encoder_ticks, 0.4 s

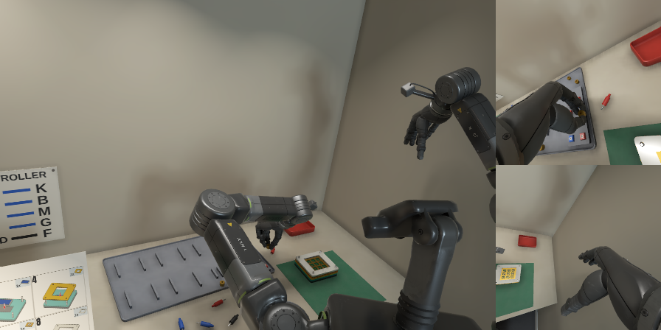R joints 148 8 -78 42 -94 106 -145, 545 -85 1294, 0 0 -100, 100 -1 0, 96, tips 15 -12 123, 21 106 124, 4 106 125, -13 107 122, -28 104 102. L joints 125 41 -116 100 70 -89 109, 579 275 872, 0 0 -100, -62 -78 0, 7, tips 15 -34 124, 24 -56 126, 6 -56 125, -10 -43 56, -22 -42 51. Torso joints 163. Base. Camera -459 280 1599, 92 8 -39, 14 -99 10
3731,2140,1164,2527,979,3256,396,96,15,-12,123,21,106,124,4,106,125,-13,107,122,-28,104,102,3466,2518,733,3183,2844,1035,3284,7,15,-34,124,24,-56,126,6,-56,125,-10,-43,56,-22,-42,51,163,0,0,2048

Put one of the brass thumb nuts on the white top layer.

3731,2140,1164,2529,979,3256,397,96,15,-12,123,21,106,124,4,106,125,-13,107,122,-28,104,102,3409,2290,780,2994,2923,944,3412,0,17,-46,121,22,-47,123,6,-51,123,-10,-44,56,-22,-42,51,163,0,0,2048
